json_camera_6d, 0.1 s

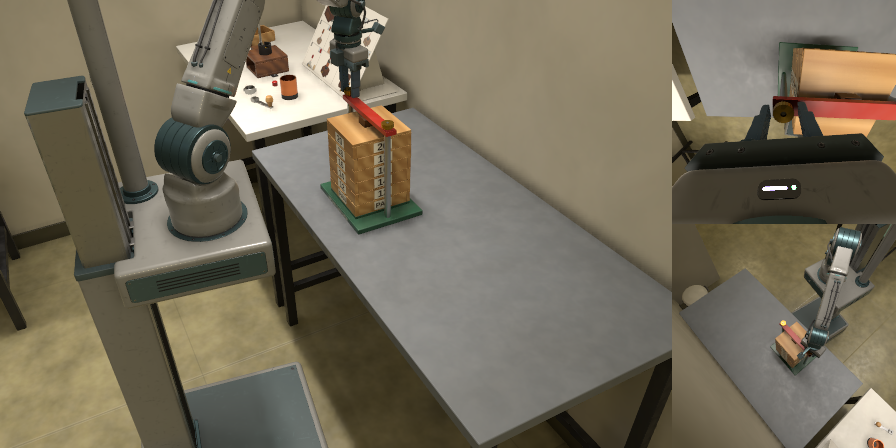R 37 -349 1593, 5 81 59, 53 48 -70, 39. Base. Camera 950, -5 -81 -59
{"arm": {"position": [0.037, -0.349, 1.593], "rotation": [0.846, -0.348, 0.404, 0.531, 0.480, -0.698], "gripper": 0.039}, "base": [0.000, 0.000, 0.000]}

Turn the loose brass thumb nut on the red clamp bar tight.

{"arm": {"position": [0.036, -0.349, 1.593], "rotation": [0.839, -0.354, 0.413, 0.541, 0.476, -0.693], "gripper": 0.039}, "base": [0.000, 0.000, 0.000]}
